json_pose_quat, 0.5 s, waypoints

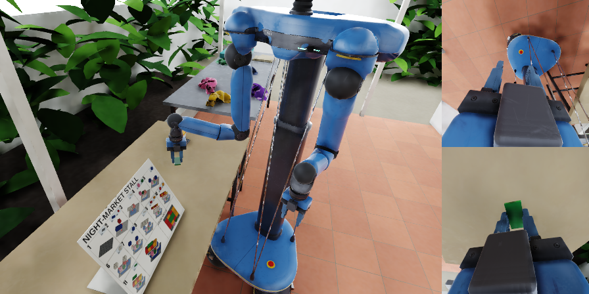R 278 -407 108, 1 1 -100, 80 -60 0, 31. L 261 230 145, 0 0 -100, 0 -100 0, 50. Base. Camera 967 424 898, -65 -52 -55, -65 76 5
{"right": {"position": [0.278, -0.407, 0.108], "rotation": [0.001, -0.895, -0.446, -0.008], "gripper": 0.031}, "left": {"position": [0.261, 0.230, 0.145], "rotation": [0.001, -1.000, 0.001, 0.001], "gripper": 0.050}, "base": [0.000, 0.000, 0.000]}

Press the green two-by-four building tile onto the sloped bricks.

{"right": {"position": [0.143, -0.553, 0.126], "rotation": [0.001, -0.956, -0.295, 0.000], "gripper": 0.000}, "left": {"position": [0.260, 0.230, 0.145]}}
